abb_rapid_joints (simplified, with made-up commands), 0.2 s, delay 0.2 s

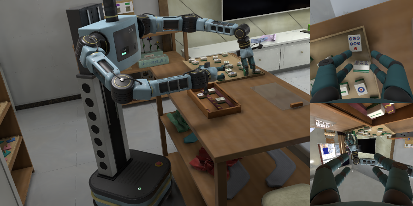R joints 59 27 -69 77 -41 46 8, 533 74 153, 0 98 -17, -100 0 0, 56, tips 19 -36 131, 19 36 131, -19 36 131, -19 -36 131. L joints 81 47 -89 55 81 -73 124, 618 422 41, 17 9 -98, 42 -91 -1, 41, tips 19 29 131, 19 -29 131, -19 -29 131, -19 29 131. Torso joints 604. Base. Camera 963 -1230 648, -46 78 -42, 88 46 -11
T_ROB_R: MoveAbsJ [59.4,27.3,-68.9,76.5,-40.5,46.2,8.5], v10, fine, tool0;
T_ROB_R: g_MoveTo 55.7;
T_ROB_R: Set_thumb [18.6,-35.9,130.8];
T_ROB_R: Set_index [18.6,36.0,131.3];
T_ROB_R: Set_middle [-18.6,35.7,130.7];
T_ROB_R: Set_ring [-18.6,-35.8,131.2];
T_ROB_L: MoveAbsJ [81.2,46.8,-88.7,54.7,81.5,-73.3,124.2], v10, fine, tool0;
T_ROB_L: g_MoveTo 41.2;
T_ROB_L: Set_thumb [18.6,28.7,131.0];
T_ROB_L: Set_index [18.6,-28.7,131.5];
T_ROB_L: Set_middle [-18.6,-29.0,131.4];
T_ROB_L: Set_ring [-18.6,28.8,131.3];
Set_torso [603.8];
Set_base [0.0,0.0,0.0];

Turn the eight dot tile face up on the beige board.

T_ROB_R: MoveAbsJ [59.5,27.3,-69.0,76.5,-40.5,46.2,8.6], v10, fine, tool0;
T_ROB_R: g_MoveTo 55.8;
T_ROB_R: Set_thumb [18.6,-35.6,131.3];
T_ROB_R: Set_index [18.6,35.3,131.2];
T_ROB_R: Set_middle [-18.6,36.1,130.7];
T_ROB_R: Set_ring [-18.6,-36.2,131.2];
T_ROB_L: MoveAbsJ [81.3,46.8,-88.7,54.6,81.5,-73.4,124.0], v10, fine, tool0;
T_ROB_L: g_MoveTo 30.5;
T_ROB_L: Set_thumb [18.6,23.7,131.1];
T_ROB_L: Set_index [18.6,-20.6,130.4];
T_ROB_L: Set_middle [-18.6,-21.0,130.4];
T_ROB_L: Set_ring [-18.6,21.9,130.4];
Set_base [0.1,0.1,0.0];
